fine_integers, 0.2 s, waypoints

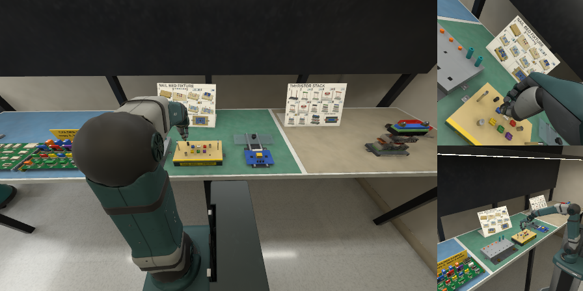R 98 -497 167, 1 0 -100, 4 -100 0, 6, tips 15 36 125, 21 59 126, 4 55 125. Base. Head -92 43. Camera -62 90 648, -2 -73 -68, -100 3 0
9770,-49705,16713,-31402,-586,-89,584,1512,3601,12454,2070,5889,12560,401,5480,12517,0,0,0,-15995,7519

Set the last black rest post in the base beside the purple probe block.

3585,-48528,15607,-31378,1333,46,0,1600,4369,12245,2028,5295,12377,421,5234,12414,1,-1,-1,-15992,7519
